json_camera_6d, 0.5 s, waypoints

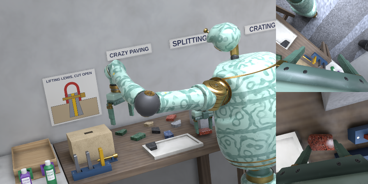R 368 211 2100, 14 96 25, 93 -21 29, 73. L -67 111 1634, 14 96 25, -64 28 -72, 110. Base. Camera 1608, -14 -96 -25
{"right": {"position": [0.368, 0.211, 2.100], "rotation": [-0.334, -0.196, 0.922, 0.932, -0.213, 0.292], "gripper": 0.073}, "left": {"position": [-0.067, 0.111, 1.634], "rotation": [0.760, 0.059, -0.647, -0.635, 0.276, -0.721], "gripper": 0.110}, "base": [0.000, 0.000, 0.000]}

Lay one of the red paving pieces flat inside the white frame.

{"right": {"position": [0.280, 0.192, 2.069], "rotation": [-0.772, -0.064, 0.632, 0.621, -0.283, 0.731], "gripper": 0.063}, "left": {"position": [-0.067, 0.110, 1.634], "rotation": [0.759, 0.059, -0.648, -0.636, 0.275, -0.721], "gripper": 0.110}, "base": [0.000, 0.000, 0.000]}
